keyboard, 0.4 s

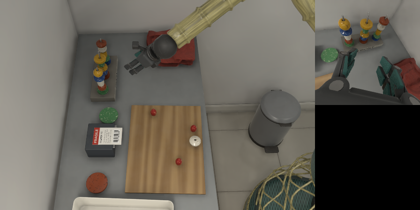R -101 1042 887, -53 78 33, 53 0 85, 65. Base. Camera 1234, -1 84 55, 100 1 0

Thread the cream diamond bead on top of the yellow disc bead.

> d60 f19 s68 e8
